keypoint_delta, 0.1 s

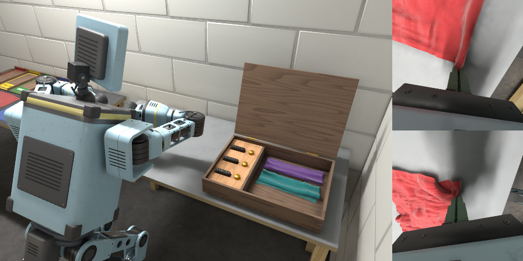R -333 856 1136, -1 100 2, -27 2 -96, 2. L -501 854 1229, 1 100 1, -46 1 -89, 3. Base. Camera 891, -2 56 83, 100 3 0

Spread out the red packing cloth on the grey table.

R498503494499500494501500503 L497503494495500497499500505 B500500500
